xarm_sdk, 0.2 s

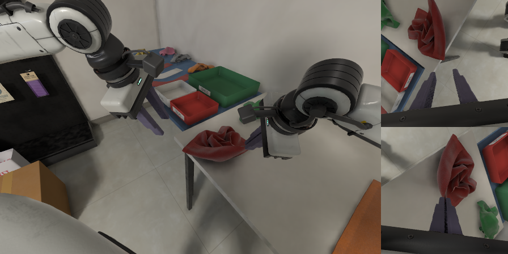R 489 10 961, 38 22 -90, 85 30 43, 2. L 401 249 1021, 36 -10 -93, -92 -20 -34, 41. Base. Head 26 41. Camera 146 37 1291, 68 33 -66, 43 -90 0
right.set_servo_cartesian([488.9, 10.2, 960.8, 154.5, -4.0, 111.3])
right.set_gripper_position(16)
left.set_servo_cartesian([400.7, 249.5, 1021.2, -159.8, -9.5, -81.3])
left.set_gripper_position(272)
base.move(0.0, 0.0, 0.0)
head.move(25.8, 41.4)

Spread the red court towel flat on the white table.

right.set_servo_cartesian([491.9, -11.7, 994.4, 150.6, -5.4, 109.6])
right.set_gripper_position(1)
left.set_servo_cartesian([400.7, 249.5, 1021.0, -159.8, -9.5, -81.2])
